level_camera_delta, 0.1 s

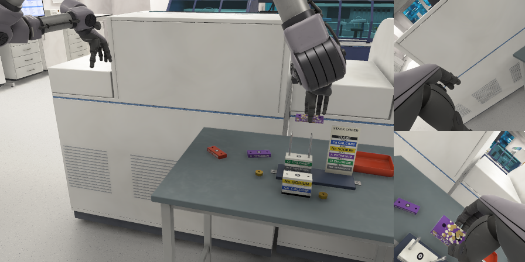R 381 408 1112, 0 100 0, 23 0 97, 29, tips 15 25 124, 23 70 126, 5 69 125, -13 68 122, -31 63 109. L -379 269 1365, 0 100 0, -28 0 -96, 96, tips 15 12 123, 26 -105 124, 5 -106 125, -16 -106 122, -40 -102 103. Base. Camera 628, 0 38 92, 100 1 0

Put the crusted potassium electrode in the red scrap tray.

R501499501500500500485t508552469i497467486m500482493r501491497l500500500 L501500501 B529471501
